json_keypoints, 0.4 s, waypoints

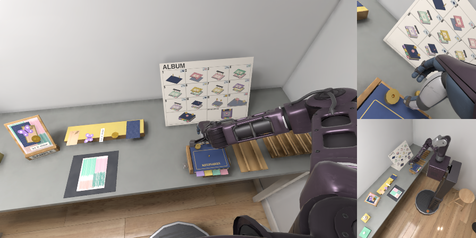R 450 -200 950, 1 1 -100, 99 -12 1, 37, tips 12 15 104, 20 64 105, 5 64 105, -8 34 54, -18 33 48. Base. Camera 122 -20 1576, 57 -14 -81, -24 -97 0
{"arm": {"points": [448.9, -201.0, 1070.1, 422.0, -196.6, 949.9, 478.5, -203.2, 950.4], "thumb": [12.5, 14.5, 104.1], "index": [20.0, 63.7, 105.0], "middle": [5.0, 64.3, 105.1], "ring": [-8.1, 34.1, 53.6], "little": [-17.7, 32.5, 48.4]}, "base": [0.0, 0.0, 0.000]}

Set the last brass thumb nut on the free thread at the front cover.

{"arm": {"points": [488.8, -258.2, 1044.4, 463.8, -266.2, 923.9, 516.7, -245.2, 925.0], "thumb": [12.7, 14.3, 104.1], "index": [20.3, 64.1, 105.0], "middle": [5.0, 64.4, 105.1], "ring": [-8.1, 33.9, 54.9], "little": [-17.9, 32.6, 50.0]}}
